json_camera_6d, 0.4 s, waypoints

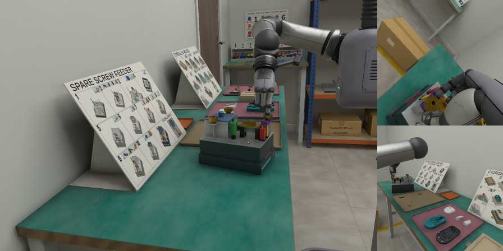R 212 -35 828, 7 95 31, -32 32 -89, 19, tips 12 17 104, 13 61 106, 6 37 62, -8 34 55. Base. Camera 369, -6 -95 -30
{"arm": {"position": [0.212, -0.035, 0.828], "rotation": [0.946, 0.034, -0.323, -0.316, 0.322, -0.893], "gripper": 0.019, "thumb": [0.012, 0.017, 0.104], "index": [0.013, 0.061, 0.106], "middle": [0.006, 0.037, 0.062], "ring": [-0.008, 0.034, 0.055]}, "base": [0.000, 0.000, 0.000]}

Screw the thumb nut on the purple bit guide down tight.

{"arm": {"position": [0.211, -0.034, 0.827], "rotation": [0.844, -0.212, 0.492, 0.533, 0.229, -0.815], "gripper": 0.019, "thumb": [0.012, 0.017, 0.104], "index": [0.013, 0.061, 0.106], "middle": [0.006, 0.037, 0.061], "ring": [-0.008, 0.034, 0.055]}, "base": [0.000, 0.000, 0.000]}
